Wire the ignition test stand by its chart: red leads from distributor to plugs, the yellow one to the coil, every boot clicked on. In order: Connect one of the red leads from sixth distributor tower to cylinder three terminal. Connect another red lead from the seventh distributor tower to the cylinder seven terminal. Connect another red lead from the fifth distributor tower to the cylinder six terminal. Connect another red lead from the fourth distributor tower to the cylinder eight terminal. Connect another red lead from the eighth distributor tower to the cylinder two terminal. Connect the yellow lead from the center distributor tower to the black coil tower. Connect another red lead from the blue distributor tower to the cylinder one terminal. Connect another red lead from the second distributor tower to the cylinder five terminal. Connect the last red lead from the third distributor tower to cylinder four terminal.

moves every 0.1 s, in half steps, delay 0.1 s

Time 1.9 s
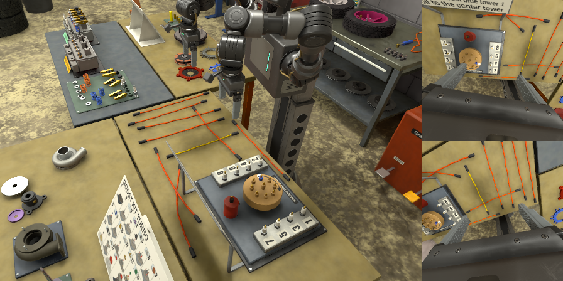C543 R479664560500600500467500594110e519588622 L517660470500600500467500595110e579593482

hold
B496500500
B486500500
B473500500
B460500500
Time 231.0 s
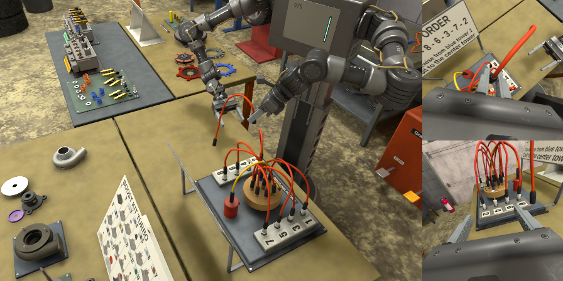C543 R528723526536530412407500462097e477657623 L537672469443581510538515591014e633618439

R480490541558498522500e468416503
R478490540556498523500e472422486 Le500492500
R481490535547500518500e477430470
R485492526536500513500e484446465
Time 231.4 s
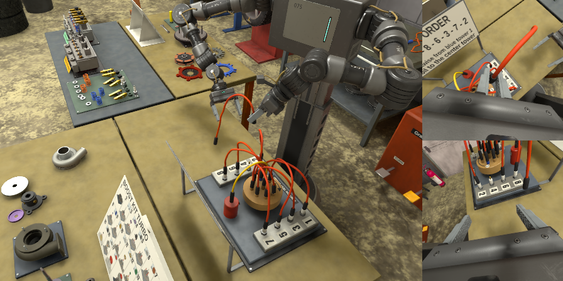C543 R524721534530566431408502462100e470640623 L537673469443581510538515591014e633617439

R491496514522500507500e490466474
R497500507
hold
hold
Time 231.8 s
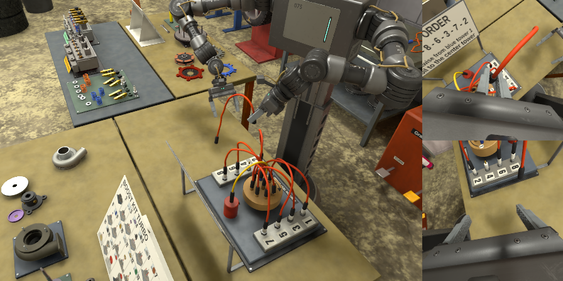C543 R522720538525578443407502463100e468632618 L537672469443581511538515591014e633617439

R500500500
hold
hold
hold
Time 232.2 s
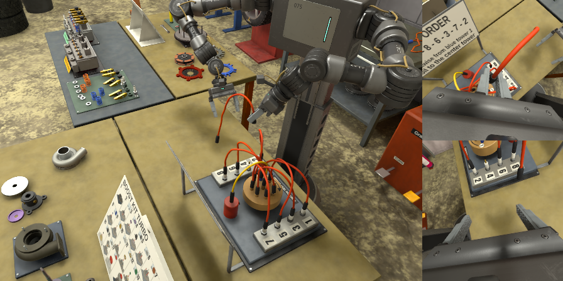C543 R522720538525578443407502462100e468633618 L537672469443581510538515591014e633617439

hold
hold
hold
hold
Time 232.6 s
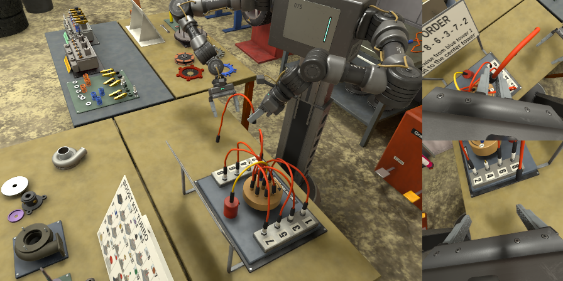C543 R522720538525578443407502462100e468632618 L537672469443581510538515591014e633617439

hold
hold
hold
hold
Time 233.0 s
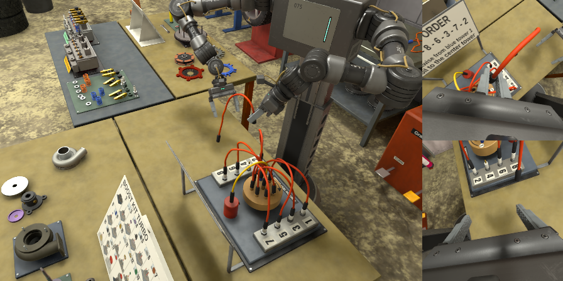C543 R522720538525578443407502462100e468633618 L537672469443581510538515591014e633617439

hold
hold
hold
hold
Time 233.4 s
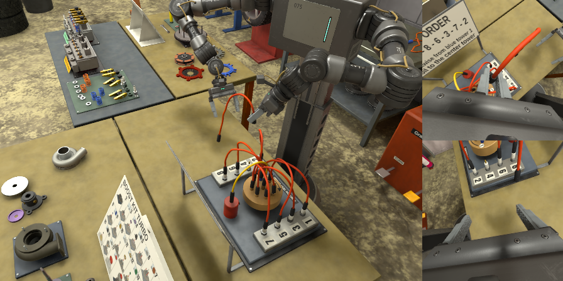C543 R522720538525578443407502462100e468633618 L537672469443581510538515591014e633617439

hold
hold
hold
hold
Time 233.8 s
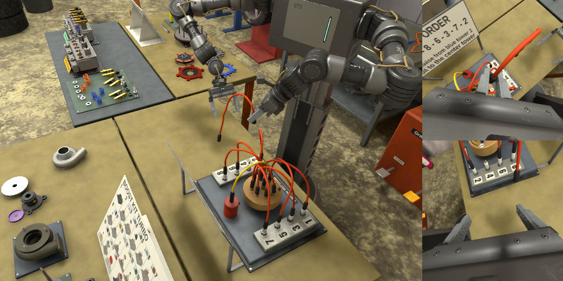C543 R522720538525578443407502462100e468633618 L537672469443581510538515591014e633617439

hold
hold
hold
hold
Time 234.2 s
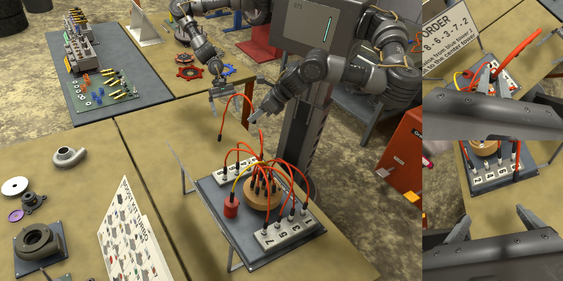C543 R522720538525578443407502462100e468633618 L537672469443581510538515591014e633617439

hold
hold
R493504487500498500460
R484512473498498502460
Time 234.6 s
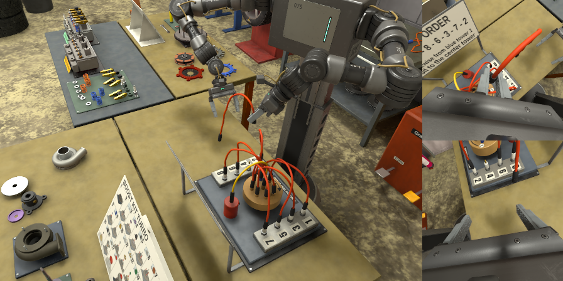C543 R522720538525578443407502462100e468633618 L537672469443581510538515591014e633617439

R470522449498498502460
R461530435498498502464
R456532428497498505500e506512441
R460530431497498505477
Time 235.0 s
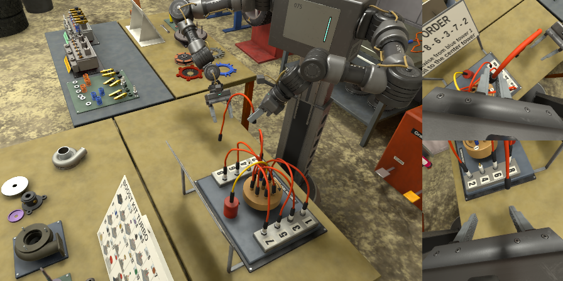C543 R516724529525578443408501461063e469634611 L537672469443581510538515591014e633617439

R471524433 L502498502500502500500
R484520436498498502500 L502498502
R502512442
R515506446 L500500500
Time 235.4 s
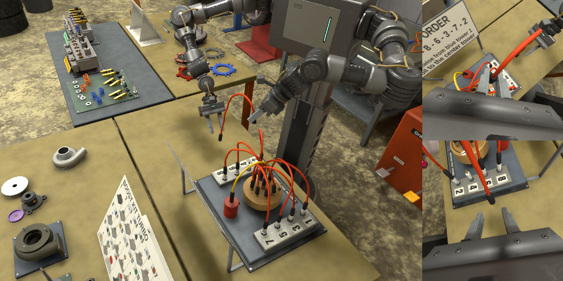C543 R510730515524578442409498459040e470637600 L537672469443581511539515591014e633617439

R518502459
R512502473
R505500487
hold
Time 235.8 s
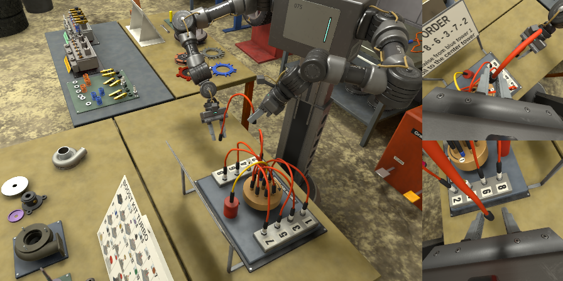C543 R513731506524578442409498459040e473639592 L537673469443581511539515591014e633617439

hold
R500500502500500500460
Re499494496
hold
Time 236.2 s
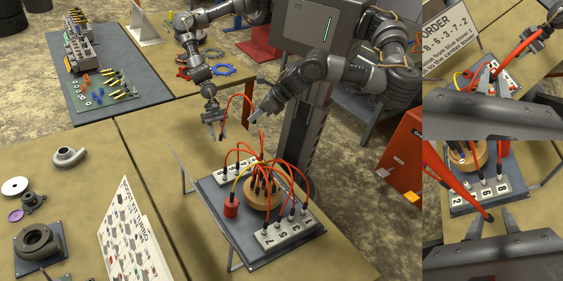C543 R513731506524578442409498459040e473639591 L537672469443581511539515591014e633617439

hold
hold
hold
hold
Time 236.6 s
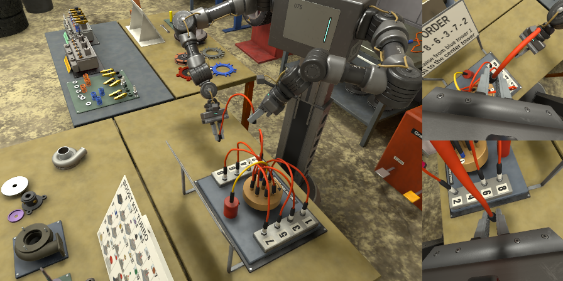C543 R513731506524578442409498459015e473639591 L537672469443581511539515591014e633617439

hold
R505498495498502500500 L514504497500496502500
R512498491498504500500 L532512495502492502500
R525496482498508498500 L561524491505488505500
R535494474498512498500 L585536487508484507500
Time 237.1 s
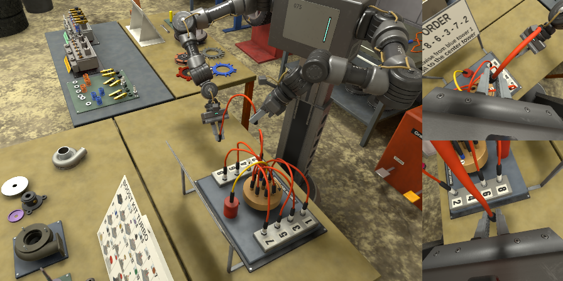C543 R514731505523578441408497460015e473639590 L539673469442581510536515592014e636618438

R542492468498514498500 L597546485508480508500
R544492468496516499500 L597554487508480508500
R542494468496516499500e517516468 L590568491508478508500
R541494471496514499500e519514465 L581582495508476508500
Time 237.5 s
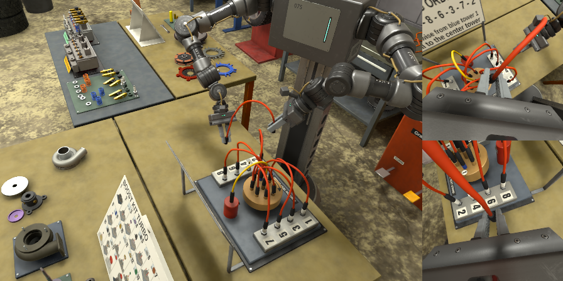C543 R521729499518576438405498469015e476643585 L558682466437578506523512597014e657627436

R539496471496514499500e521516465 L569592497508476508500
R539496471496514499500 L557596498508476508500
R539496471496514499500 L544598494508476508500
R539496473496512499500 L533602491508476508500e553566536
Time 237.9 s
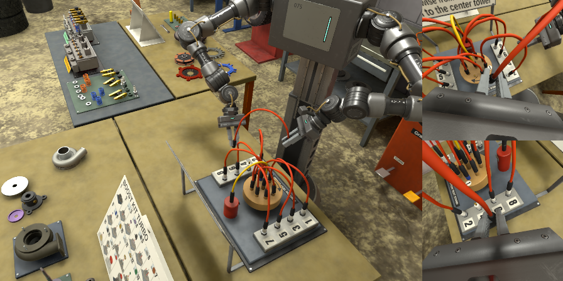C543 R530728492512574434402498480015e481647577 L573702465432573498504506600014e680644443

R539500471496512499500 L517600484506478509500e532558532
R538502469495512497500 L499590476506482507500e510556528
R538504469495512497500 L477568462505488505500e487542517
R537506471496512499500 L458546450
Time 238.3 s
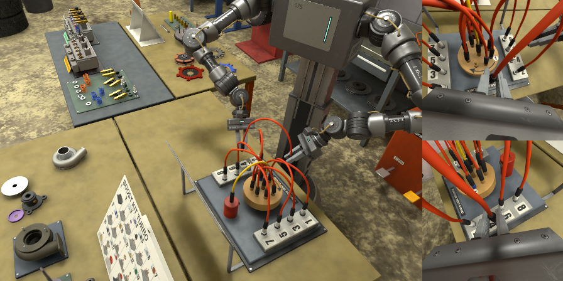C543 R537728487507572431401498488015e485651572 L576720462429570492491502600014e684653447

R530508477498510498500 L447518444500502502500
R523508483498506498500 L445500446500504502500
R514504489 L459492462500504500500
R509502494498502500500 L475490479
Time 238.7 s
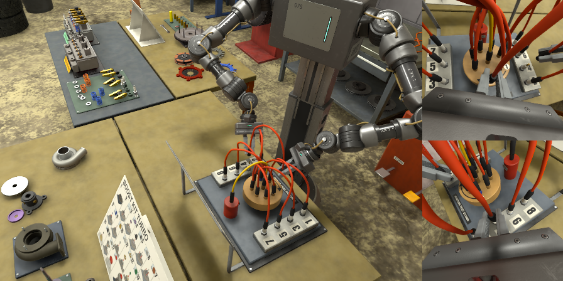C543 R544730482503571429400500495015e491655567 L567725451428569493490500600014e676656447

L488494492500502500500
R502500500
hold
hold
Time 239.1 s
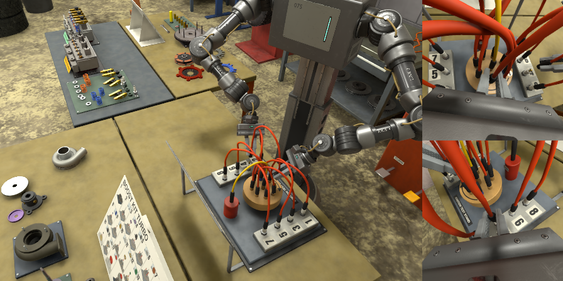C543 R545730481503570429400499496015e492657566 L563724448428569494492500600014e673656446

hold
R498510500e501498496 L498508500500500498500
R498520500502500500500 L498518498499500496500
R500526500 L496524499
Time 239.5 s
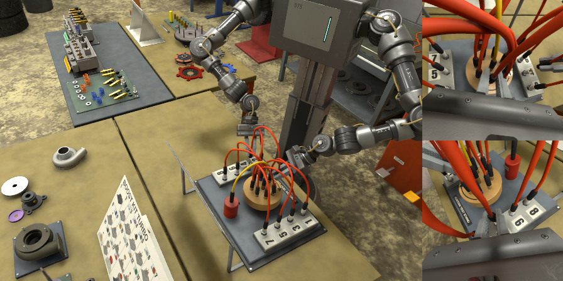C543 R545732481503570429400499496015e492657566 L563725448429570494492500600014e672656446

R500526500 L498526498499500496500
R500524500 L498524500
R500522500 L500522500
R502522500 L500520502
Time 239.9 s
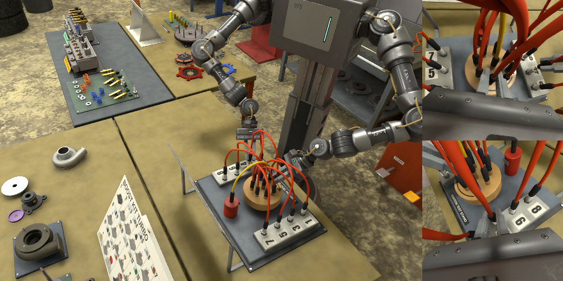C543 R545737481503571429400500496015e494659566 L562730448430571494492501600014e670658447

R500520500 L500520502
R500522502 L500522502e495506503
R498524502 L500526500
R500530500 L500530500
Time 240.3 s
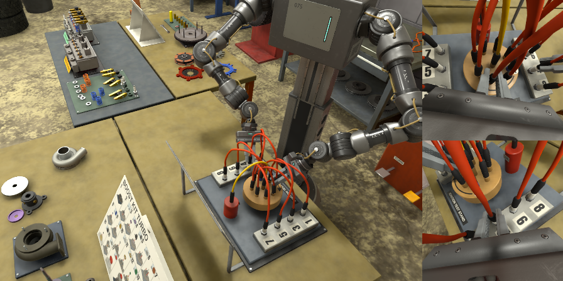C543 R545740481503570429400499496015e495661566 L563734448430571493491501600014e669660448

R500534500 L500534500
R500534500 L500534500
hold
L500526500501500496500
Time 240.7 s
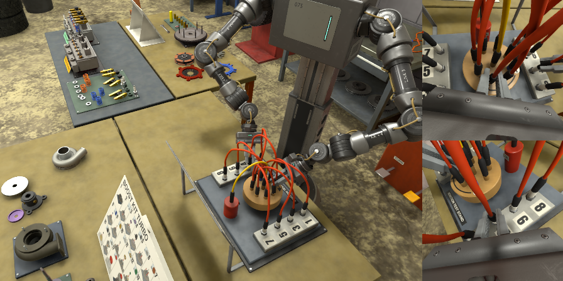C543 R545741481502569428400499496015e496663567 L563735448429570493491501600014e669661449

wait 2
R500512500e500494492 L500512500
R500500500 L500498500
R500496500 L500496500
hold
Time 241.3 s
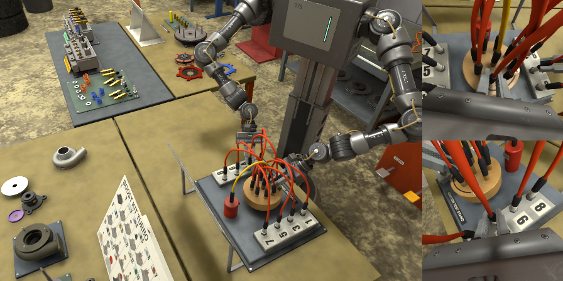C543 R545741481503570429400499496015e496662566 L563735448429570493491501600014e670661448

hold
hold
hold
R500496500500500500513 L500496500500500500510
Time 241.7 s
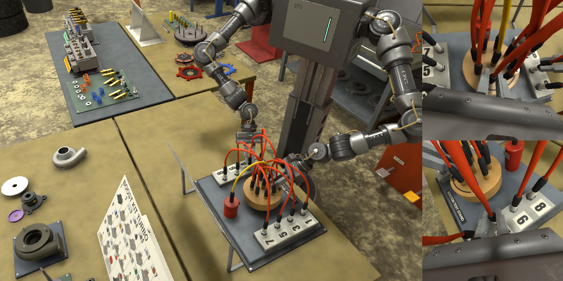C543 R545741481503571429400500495015e496662566 L562735448430571493491501600014e669661448

hold
hold
hold
L500502500
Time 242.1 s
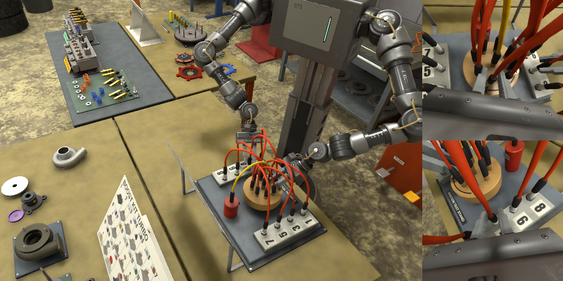C543 R545741480503571429400500496028e496661566 L562734448430571493491501600024e669660448

hold
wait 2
R500500502
hold
R499498504 L506500501
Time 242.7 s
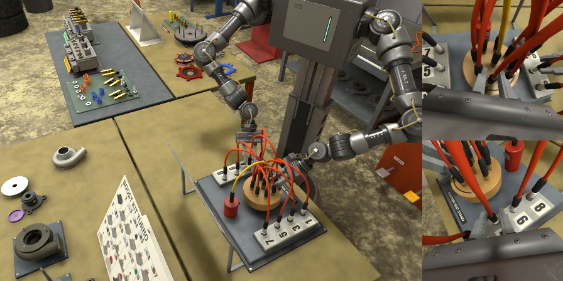C543 R545741481503571429400500495028e495661566 L562735448430571493491501600024e669660448

R500492508 L517500502
R498482519 L535500502
R499468531 L555502506
R493464542500500500522 L571506507
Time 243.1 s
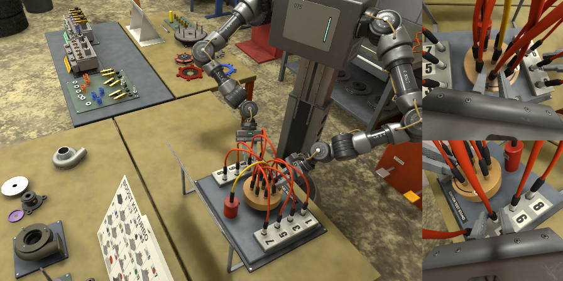C543 R544739483503571430400500495028e494661567 L566735448430571493491501600024e672660448

R482466549e463476535 L580508509
R468476552e460476543 L582508509500500500525
R454488553e460480552 L584508508
R455496545e466486552 L575506508
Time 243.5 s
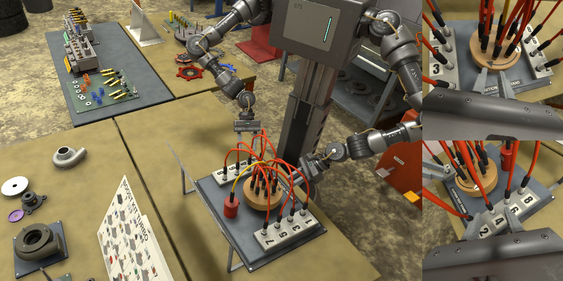C543 R541733492503571430400500496050e487656574 L581736450430571493491501600027e686657450

R466500532e478490538 L557504506
R482500518e488494521 L533500503
hold
hold
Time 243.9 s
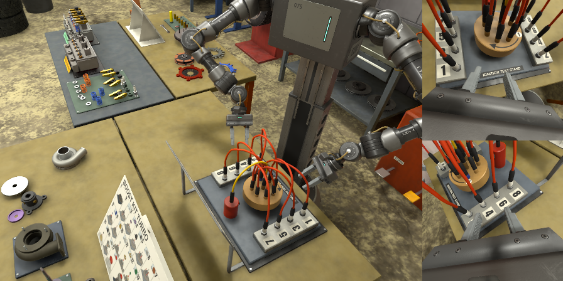C543 R534732499503571429400500495050e482654582 L593737451430571493491501600049e695654452

hold
R500500500
hold
hold
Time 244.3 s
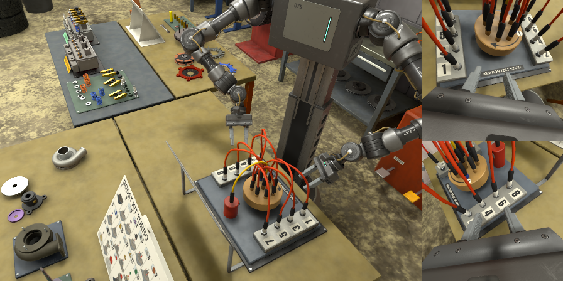C543 R534732499503571430400500495050e482654582 L593737451430571493491501600049e696654452

hold
hold
hold
hold
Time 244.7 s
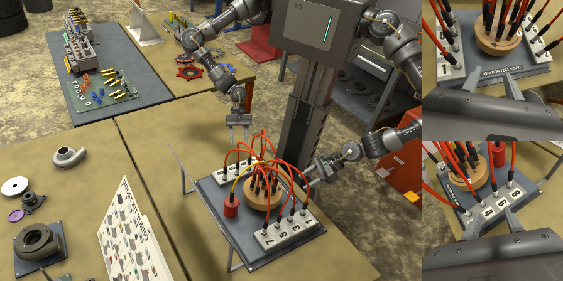C543 R534732499503571430400500495050e482654582 L593737451430571493491501600049e696654452

hold
hold
hold
hold
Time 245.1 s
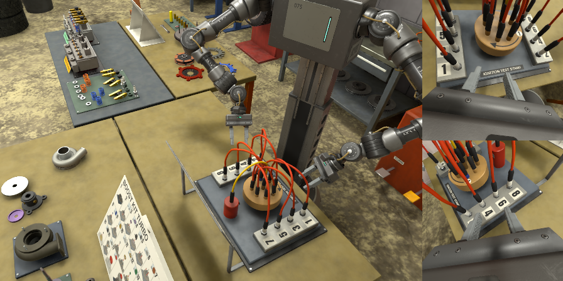C543 R534732499503571430400500495050e482654582 L593737451430571493491501600049e696654452

done
